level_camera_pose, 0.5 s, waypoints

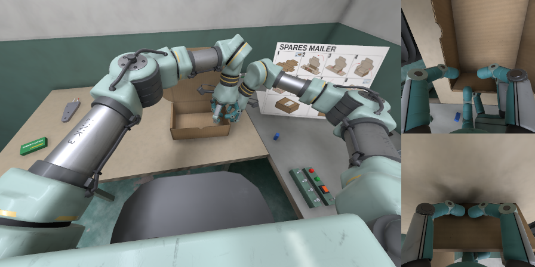R 108 465 457, -42 91 -4, -38 -21 -90, 13, tips 0 -15 129, 10 4 127, -15 8 131. L 79 407 395, -8 99 -15, -51 8 85, 35, tips 0 27 133, 23 -14 133, -19 -12 128. Base. Head -6 52. Camera 482, 0 79 61, 100 0 0
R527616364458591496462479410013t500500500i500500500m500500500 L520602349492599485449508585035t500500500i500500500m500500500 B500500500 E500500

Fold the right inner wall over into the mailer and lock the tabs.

R527616364458591496463479410000t500506498i495499499m513493492 L519607349490598485448508585041m491498510
